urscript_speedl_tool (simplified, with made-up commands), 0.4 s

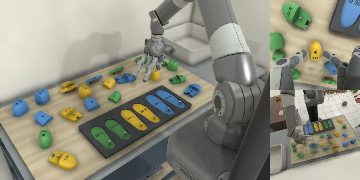R 123 716 1166, 0 100 -1, -61 0 -79, 55, tips 0 -41 176, 30 123 158, 0 38 178, -30 124 157. Base. Camera 781, 2 59 81, 100 -3 0

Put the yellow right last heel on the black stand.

speedl(in_tool([0.001, 0.000, 0.028, 0.00, 0.00, 0.00]), a=5)
rq_move(162)
set_thumb([0.000, 0.000, 0.000])
set_index([0.000, 0.000, 0.000])
set_middle([0.000, 0.000, 0.000])
set_ring([0.000, 0.000, 0.000])
set_base([0.000, 0.000, 0.000])
